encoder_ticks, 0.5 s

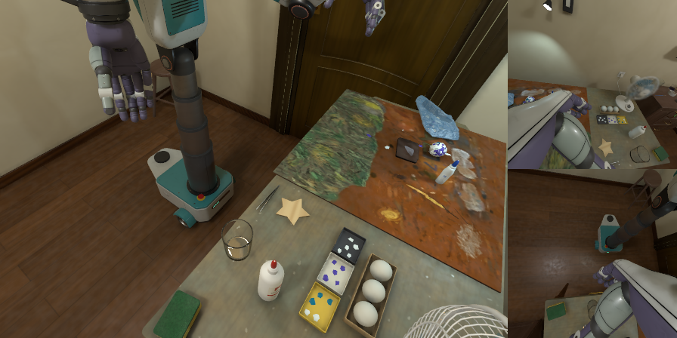R joints 0 113 2 117 -76 80 68, 381 -458 346, 48 -48 -74, -58 45 -68, 93, tips 15 -10 122, 21 103 119, 4 105 123, -13 105 119, -28 102 98. L joints 62 29 -31 103 63 -86 80, 574 43 417, -7 -77 -63, -96 -13 27, 93, tips 15 10 122, 21 -103 119, 4 -105 123, -13 -106 119, -28 -102 98. Torso joints 475. Camera 765 -624 603, -37 56 -74, 82 58 3
2044,3333,2066,3378,1181,2962,2817,93,15,-10,122,21,103,119,4,105,123,-13,105,119,-28,102,98,2753,2378,1695,3216,2768,1069,2957,93,15,10,122,21,-103,119,4,-105,123,-13,-106,119,-28,-102,98,475

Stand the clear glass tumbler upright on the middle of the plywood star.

2213,3224,1897,3332,1222,2838,3056,93,15,-10,122,21,103,119,4,105,123,-13,105,119,-28,101,98,2753,2378,1695,3216,2769,1070,2956,93,15,10,122,21,-103,119,4,-105,123,-13,-106,119,-28,-102,98,475
